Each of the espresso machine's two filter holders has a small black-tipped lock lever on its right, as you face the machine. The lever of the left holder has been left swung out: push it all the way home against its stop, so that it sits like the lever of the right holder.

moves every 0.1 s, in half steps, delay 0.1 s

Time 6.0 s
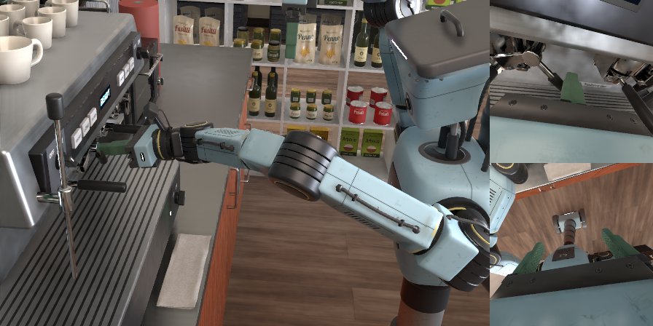C528 R526601558500600499507501600110e582584591 L428654541404522517517500598000e527625475

L495518460499490496500
L496510467500492497500
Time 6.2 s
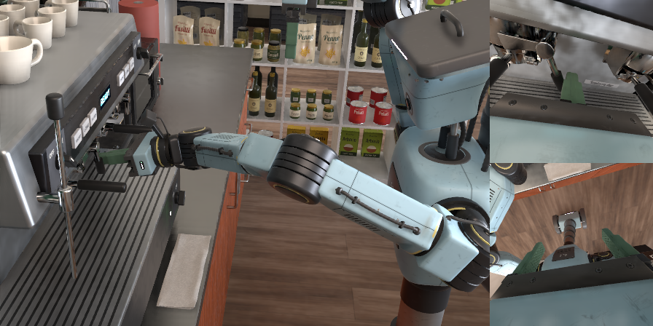C528 R526601558500600499507501600110e582584591 L428657537404524513513500599000e527625474

L497506474500494497500
L497502481
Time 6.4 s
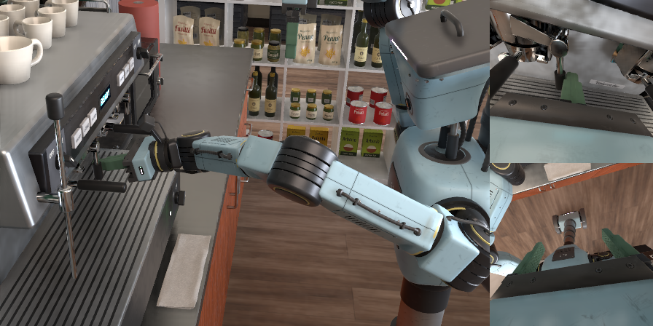C528 R526601558500600499507501600110e582584591 L427659533404525510510500599000e527625472

L498502488
L498500488
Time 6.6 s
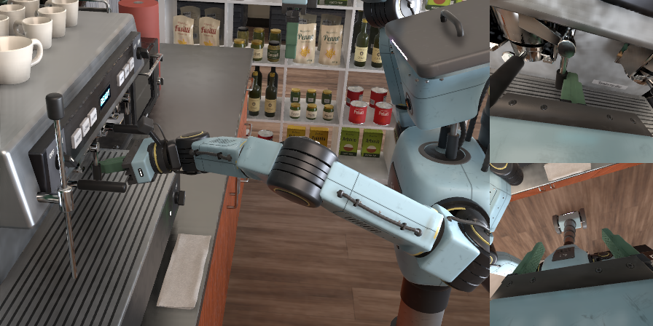C528 R526601558500600499507501600110e582584591 L427659532404526509509500600000e527625471

hold
hold
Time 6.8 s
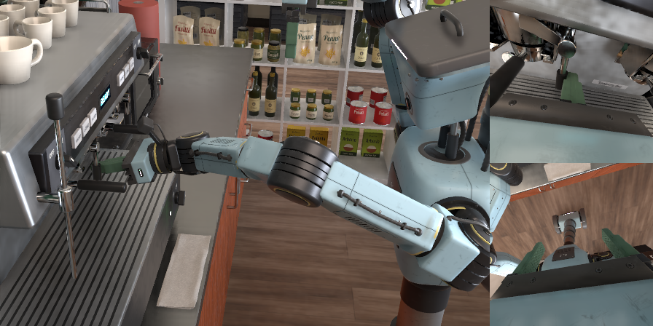C528 R526601559500600499507501600110e582584591 L427659532404526509510500600000e527625471

L504500502
L514500514
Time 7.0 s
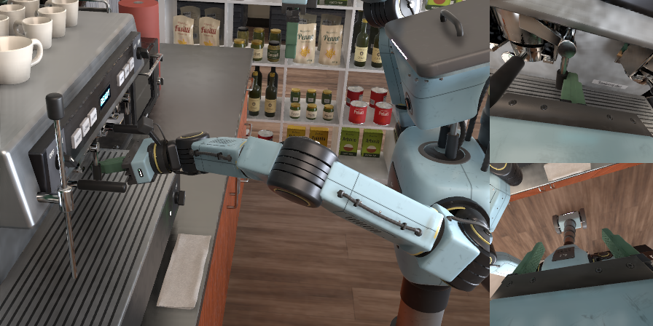C528 R526601559500600499507501600110e582584591 L427659532404526510510500600000e527625471

L545492520
L571482519500500500540
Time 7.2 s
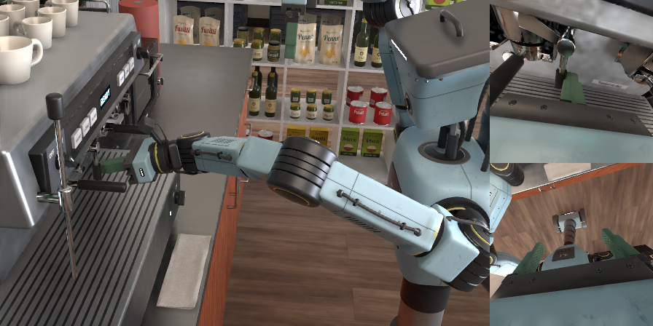C528 R526601558500600499507501600110e582584591 L428659533404526509509500600000e527625472

L587476511500500500540
L595476504500500500540
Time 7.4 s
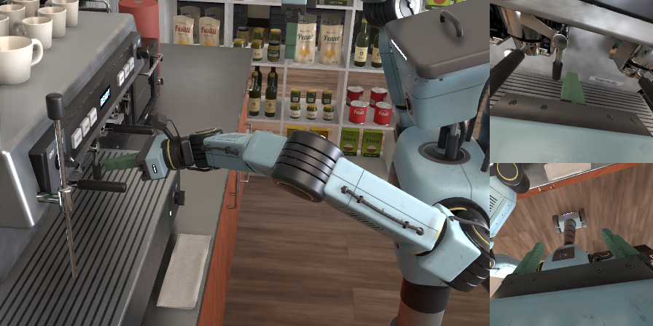C528 R526601558500600499507501600110e582584591 L436657534404526509509500600003e529621470

L595474499500500500540e537448479
L592476498500500500540
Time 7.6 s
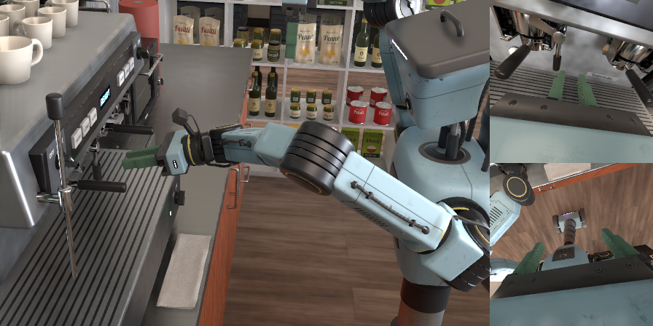C528 R526601558500600499507501600110e582584591 L446655535404526509509500600032e532615467

L577478498499500498540
L554484499499500498540
